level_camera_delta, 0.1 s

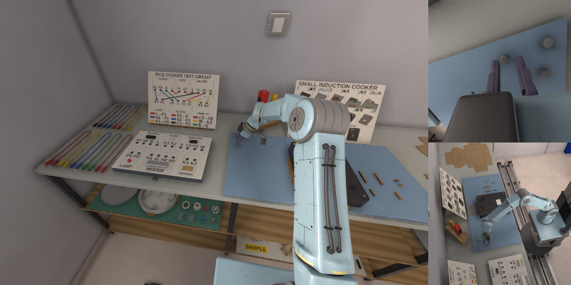R 120 543 621, -43 90 11, 26 1 97, 25. Base. Camera 598, 0 67 74, 100 0 0

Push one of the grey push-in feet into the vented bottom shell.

R496500501497531490500 B500500500
